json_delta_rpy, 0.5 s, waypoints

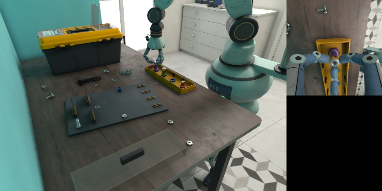R 245 -270 53, -3 -1 -100, -83 56 1, 25, tips 0 -21 132, 18 10 132, -17 10 132. Base. Camera 835 505 453, -46 -71 -53, -83 55 -1

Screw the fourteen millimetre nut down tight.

{"arm": {"position": {"x": -0.1, "y": -0.1, "z": -0.3}, "rotation": {"roll": 1.7, "pitch": -0.2, "yaw": 60.5}, "grip": 0.20, "thumb": {"thumb_x": 0.0, "thumb_y": -1.4, "thumb_z": 0.5}, "index": {"index_x": 0.7, "index_y": 0.3, "index_z": 0.0}, "middle": {"middle_x": -2.0, "middle_y": 1.0, "middle_z": 0.0}}, "base": {"forward": -0.1, "left": 0.0, "turn_left": 0.0}}
